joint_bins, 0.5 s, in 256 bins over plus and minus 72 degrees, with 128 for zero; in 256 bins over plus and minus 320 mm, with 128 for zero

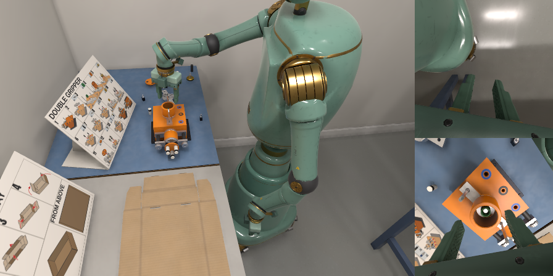R joints 65 7 -59 82 107 -139 41, 488 -19 980, 1 1 -100, -96 28 -1, 65. L joints -13 19 -34 52 18 -31 36, 74 283 483, 0 0 -100, 2 100 0, 30. Torso joints 374. Base. Camera 269 842 1638, 4 -70 -71, -100 -9 3

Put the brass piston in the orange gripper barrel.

124 166 132 155 140 130 120 105 128 128 128 128 128 128 128 68 128 128 128 128
